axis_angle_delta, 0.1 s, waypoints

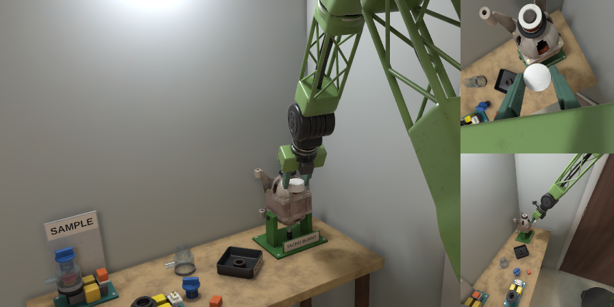R 877 -221 1002, 48 -13 -87, -26 -97 0, 46. Camera -121 475 1513, 84 -43 -32, -47 -88 -7

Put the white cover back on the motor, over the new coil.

position: 6.8 -3.0 4.5; rotation: -0.11 -0.23 0.97 1.5; gripper: 3.5
